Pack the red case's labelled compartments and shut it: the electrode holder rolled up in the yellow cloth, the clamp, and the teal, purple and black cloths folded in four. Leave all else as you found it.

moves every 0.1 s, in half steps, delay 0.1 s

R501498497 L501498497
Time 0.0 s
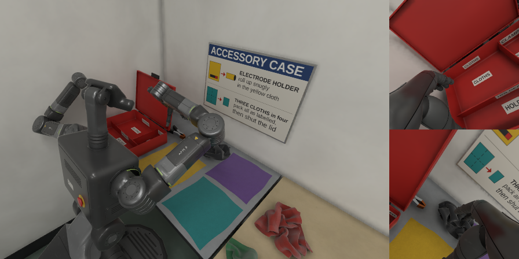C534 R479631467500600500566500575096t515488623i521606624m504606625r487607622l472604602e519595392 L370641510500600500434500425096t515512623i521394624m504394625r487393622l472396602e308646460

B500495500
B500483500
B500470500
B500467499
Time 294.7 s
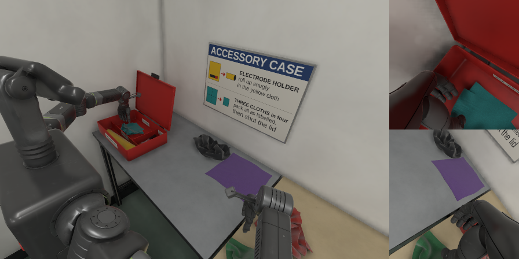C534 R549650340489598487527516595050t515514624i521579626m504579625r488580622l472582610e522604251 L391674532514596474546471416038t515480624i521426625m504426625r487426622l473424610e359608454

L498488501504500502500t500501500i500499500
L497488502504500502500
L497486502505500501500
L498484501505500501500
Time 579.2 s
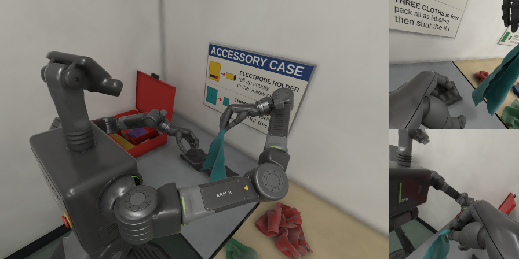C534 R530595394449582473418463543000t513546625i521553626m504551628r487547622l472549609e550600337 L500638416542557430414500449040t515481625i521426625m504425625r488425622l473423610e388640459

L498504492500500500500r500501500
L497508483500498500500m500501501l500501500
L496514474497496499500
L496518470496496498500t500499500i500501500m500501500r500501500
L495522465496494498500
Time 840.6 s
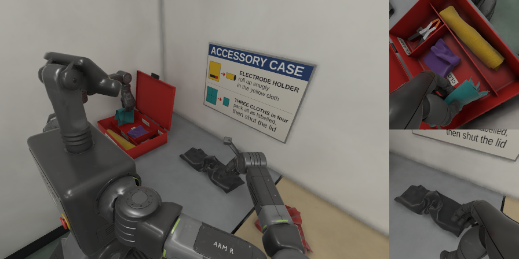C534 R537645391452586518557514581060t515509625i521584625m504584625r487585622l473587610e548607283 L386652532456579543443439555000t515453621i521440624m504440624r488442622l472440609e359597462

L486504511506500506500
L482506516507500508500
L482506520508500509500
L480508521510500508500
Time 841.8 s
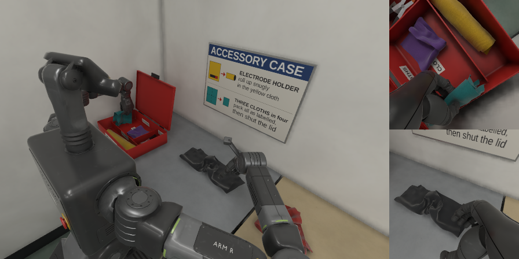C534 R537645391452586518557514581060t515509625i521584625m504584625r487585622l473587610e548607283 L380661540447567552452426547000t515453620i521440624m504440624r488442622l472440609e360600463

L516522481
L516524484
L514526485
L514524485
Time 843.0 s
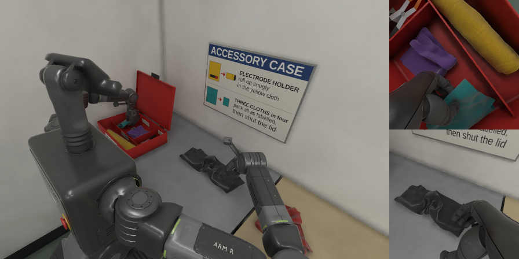C534 R537645391452586518557514581060t515509625i521584625m504584625r487585622l473587610e548607283 L391675528448569550450427548000t515453620i521440624m504440624r488442622l472440609e359603463

L515500482498500497500
L512500486496500498500
hold
L503498498
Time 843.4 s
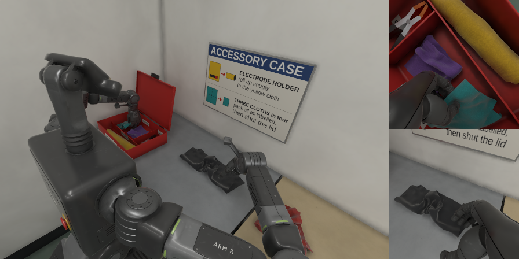C534 R537645391452586518557514581060t515509625i521584625m504584625r487585622l473587610e548607283 L395676525449571549449429549000t515453620i521440624m504440624r488442622l472440609e359603463

hold
hold
hold
L502500496
L506502494
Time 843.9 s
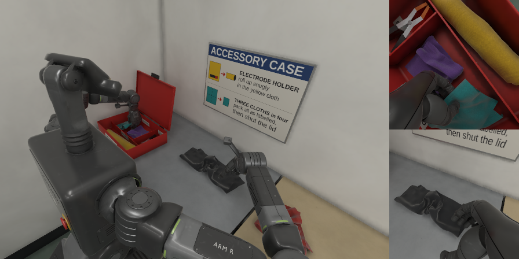C534 R537645391452586518557514581060t515509625i521584625m504584625r487585622l473587610e548607283 L395676525449571549449430549000t515453620i521440624m504440624r488442622l472440609e359603463

L514504492
L517506490499500498500
L519508489
L517510490e507496500
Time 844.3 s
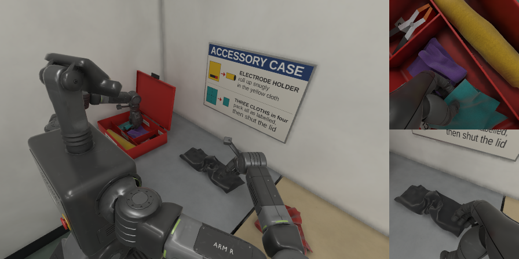C534 R537645391452586518557514581060t515509625i521584625m504584625r487585622l473587610e548607283 L398677523450571548449430550000t515453620i521440624m504440624r488442622l472440609e360604463

L514508492
L509506495
L502502496t501496498i499506498m500501500r500499500l500499500
Lt500508502i499501500m500499501r500496500l500496500
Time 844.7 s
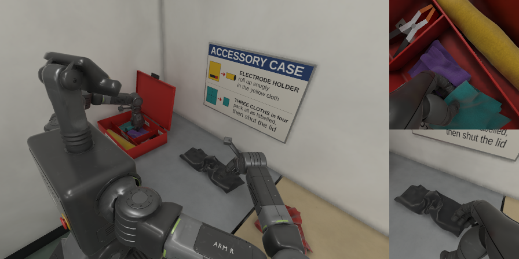C534 R537645391452586518557514581060t515509625i521584625m504584625r487585622l473587610e548607283 L400680522450572548449430550000t515453621i521440624m504440624r488442622l472440609e362604464

L501492497t500520504i500493501m500492501r500491500l500490500
L502490496t500516504i500496501m500497501r500495500l500495500
L502488496t500516502i500491501m500493501r500492500l501493500
L504488495t500505500i500498500m500499500r500498500l501499500
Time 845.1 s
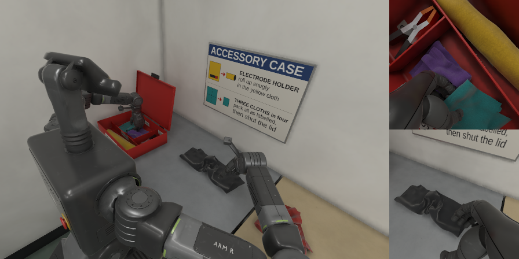C534 R537645391452586518557514581060t515509625i521584625m504584625r487585622l473587610e548607283 L401678522450572548449430550020t515470624i521435625m504435625r488435622l472432610e362604463

L505488492t500507500i500493500m500493500r500493500l500494500
L508484490t500501500i500499500m500499500r500499500l500499500
L512478488t500506500i500494500m500494500r500494500l500494500
L515472486t500506500i500495500m500495500r500495500l500494500
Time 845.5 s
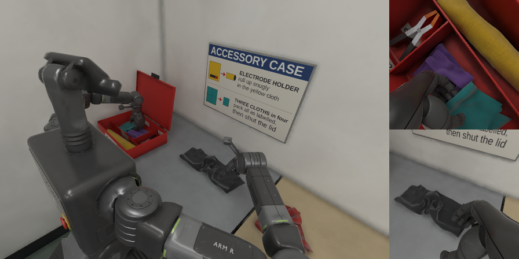C534 R537645391452586518557514581060t515509625i521584625m504584625r487585622l473587610e548607283 L402675520450572548449430550032t515476624i521430625m504430625r488429622l472428610e361602463

L516468484r500495500
L517464482
L516458484t500501500m500499500
L515452486
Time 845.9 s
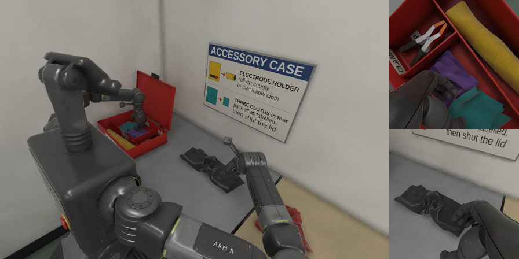C534 R537645391452586518557514581060t515509625i521584625m504584625r487585622l473587610e548607283 L406669517450572548449430550042t515482624i521425625m504425625r488424622l472422610e361601463

L510450489
L508452490499500498500i500499500m500499500r500499500
L508462490498498497500
L512470488496496493500t500501500i500498500m500499500r500499500l500499500
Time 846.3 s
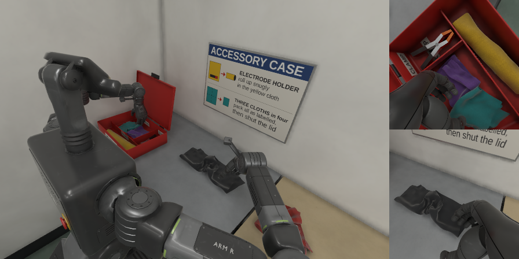C534 R537645391452586518557514581060t515509625i521584625m504584625r487585622l473587610e548607283 L408659515450573548447431550043t515482624i521424625m504424625r487424622l472422610e360598463

L516468484492494491500i500499500m500499500r500499500e503484501
L520460479488492488500t500502500i500498500m500498500r500498500l500498500
L526454477486490485500t500502500
L525456476488490484500t500503500i500498500m500498500r500498500l500497500
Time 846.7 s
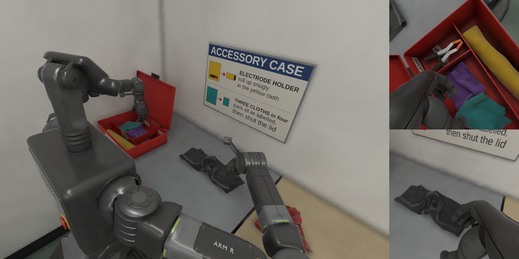C534 R537645391452586518557514581060t515509625i521584625m504584625r487585622l473587610e548606283 L412652511454580540439440552046t515483624i521423625m504422625r487422622l472420610e360595463

L523456477488490484500t500502500
L522456478487490487500m500499500r500498500
L517464482489492490500i500499500r500499500
L513474487493496492500
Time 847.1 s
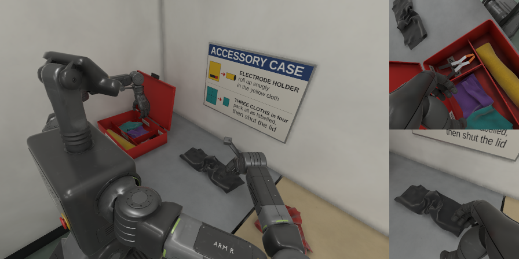C534 R537645391452586518557514581060t515509625i521584625m504584625r487585622l473587610e548606283 L417645507460586531431450552049t515485624i521421625m504421625r487420622l472418610e360594463

L506488491497498495500
L502494496
hold
hold
hold
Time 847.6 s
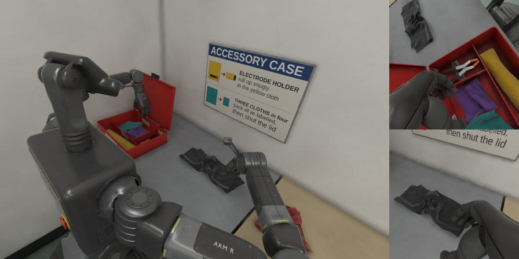C534 R537645391452586518557514581060t515509625i521584625m504584625r487585622l473587610e548606283 L418643505462588528429453552049t515485624i521421625m504421625r487420622l472418610e360594462

R502500499l500499500 L506498491499494498500
R503502501499500498500t500501500i500499500r500499500 L516496484500488496500
R504504500m500499500l499501499 L527494475498482492500
R507504500500500496500r500498500l500499500 L535492469497478490500
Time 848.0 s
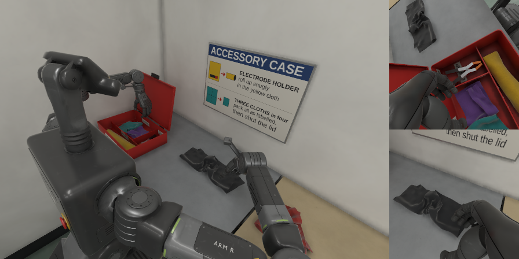C534 R538646391453586518557514581059t515510625i521583625m504584625r487584622l473586609e548606283 L421642503463590525424455547049t515485624i521421625m504421625r487420622l472418610e360594462

R510504501500500496500t501505500i500497500m500498500 L539490465496476489500
R508506502499500494500t500502500i500498500m500498500r500498500l500498500 L543490463497474488500
R508506502t500504500i500497500l500498500 L543490463497472488500e495494499
R507506500500500496500t500500499i500499500m500498500r500498500l500499500 L545492461496472486500e495494499
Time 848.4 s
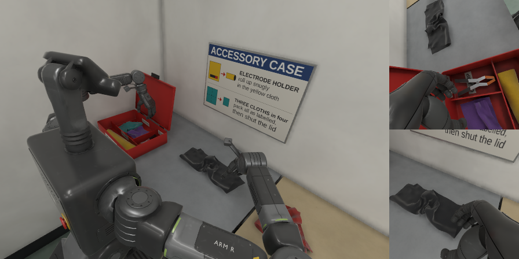C534 R540647391456588517557513581054t515513625i521581625m504582625r487583622l473585609e548607284 L429641496466593517414462535049t515485624i521421625m504421625r487420622l472418610e359594462

R508506502500502496500t500500499l500499500 L543490460496470486500e496498498
R508508502499502494500t500499500m500499500l500498500 L542492461496472489500e497500499
R508506502t500500501m500499500 L542490461496472486500e499498498
R508506502499500494500r500499500 L543490460496472486500
